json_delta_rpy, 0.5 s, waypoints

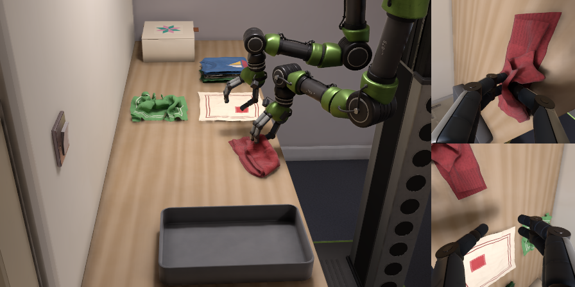R 420 -235 127, 52 0 -85, 85 1 52, 50, tips 0 -34 145, 12 33 146, -12 33 146. L 362 -75 69, 63 26 -73, -68 -27 -68, 0, tips 0 12 145, 12 -1 147, -12 -2 146. Base. Camera 612 1371 914, -7 -86 -51, -100 7 1

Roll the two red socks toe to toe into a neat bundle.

{"right": {"position": {"x": -0.3, "y": 0.7, "z": 0.4}, "rotation": {"roll": 0.1, "pitch": 0.4, "yaw": -0.1}, "thumb": {"thumb_x": 0.0, "thumb_y": -0.4, "thumb_z": -0.1}, "index": {"index_x": 0.0, "index_y": 0.2, "index_z": 0.0}, "middle": {"middle_x": 0.0, "middle_y": 0.2, "middle_z": 0.0}}, "left": {"position": {"x": 10.5, "y": -4.3, "z": -26.9}, "rotation": {"roll": -0.5, "pitch": 1.0, "yaw": 4.4}, "grip": 0.01, "thumb": {"thumb_x": 0.0, "thumb_y": 3.4, "thumb_z": -0.6}, "index": {"index_x": 0.0, "index_y": -11.5, "index_z": -1.1}, "middle": {"middle_x": 0.0, "middle_y": -12.6, "middle_z": -0.1}}, "base": {"forward": 0.0, "left": -0.1, "turn_left": 0.0}}
